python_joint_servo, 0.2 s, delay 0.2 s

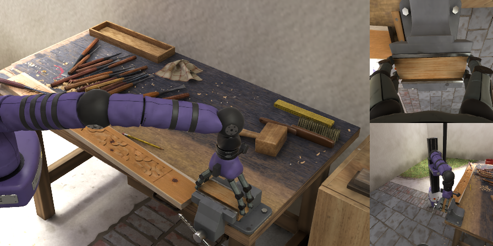R joints 29 69 44 44 139 -78 -134, 710 -174 120, 0 0 -100, 70 -71 0, 126, tips 18 -79 143, 18 75 145, -18 75 145, -18 -78 144. Torso joints 513. Camera 482 -1342 1204, 8 81 -58, 100 -9 1
arm.servo_j([0.513, 1.198, 0.767, 0.774, 2.420, -1.365, -2.346])
arm.gripper.move(0.126)
arm.move_thumb(0.018, -0.079, 0.143)
arm.move_index(0.018, 0.075, 0.145)
arm.move_middle(-0.018, 0.075, 0.145)
arm.move_ring(-0.018, -0.078, 0.144)
torso.move(0.513)

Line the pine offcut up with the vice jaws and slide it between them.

arm.servo_j([0.510, 1.211, 0.722, 0.797, 2.447, -1.314, -2.346])
arm.gripper.move(0.122)
arm.move_thumb(0.018, -0.072, 0.146)
arm.move_index(0.018, 0.062, 0.149)
arm.move_middle(-0.018, 0.063, 0.149)
arm.move_ring(-0.018, -0.062, 0.150)
